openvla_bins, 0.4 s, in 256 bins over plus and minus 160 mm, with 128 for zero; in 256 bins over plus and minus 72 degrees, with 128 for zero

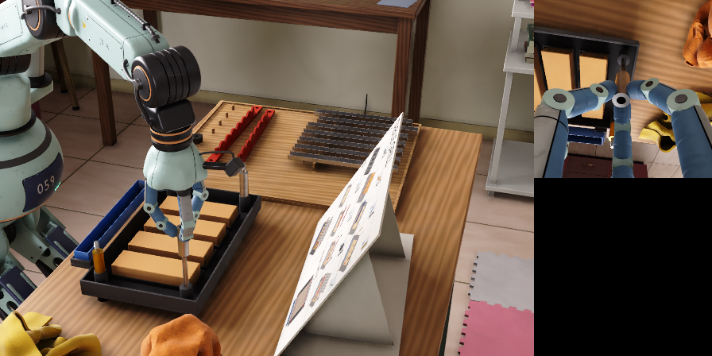R -132 78 1178, 3 87 50, -63 40 -67, 11, tips 0 -15 146, 12 6 146, -11 6 146. Base. Camera 1585, -1 -87 -48

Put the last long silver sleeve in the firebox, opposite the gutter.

128 150 140 128 128 128 0 128 128 128 128 128 128 128 128 128 128 128 128
